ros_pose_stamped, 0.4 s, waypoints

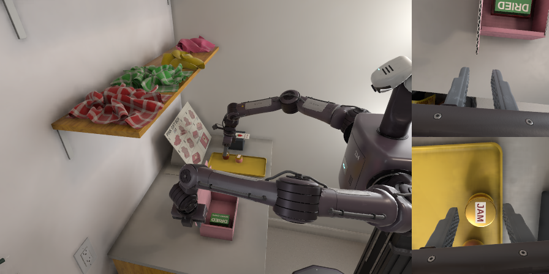R 643 -449 56, 16 1 -99, 2 -100 0, 57. L 649 186 177, 0 -31 -95, -100 -2 1, 28. Base. Camera 433 752 911, 22 -82 -53, -97 -23 -5
right_pose: {position: {x: 0.6428, y: -0.4486, z: 0.0561}, orientation: {x: -0.997, y: -0.011, z: -0.080, w: 0.002}}
right_gripper: {position: 0.0566}
left_pose: {position: {x: 0.6494, y: 0.1859, z: 0.1766}, orientation: {x: 0.707, y: -0.690, z: 0.107, w: 0.112}}
left_gripper: {position: 0.0282}
base: {forward: 0.0000, left: 0.0000, turn_left: 0.000}

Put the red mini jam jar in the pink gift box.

right_pose: {position: {x: 0.6431, y: -0.4482, z: 0.0329}, orientation: {x: -0.997, y: -0.012, z: -0.081, w: 0.002}}
left_pose: {position: {x: 0.6495, y: 0.1862, z: 0.1764}, orientation: {x: 0.707, y: -0.689, z: 0.108, w: 0.113}}
base: {forward: 0.0001, left: -0.0001, turn_left: 0.000}
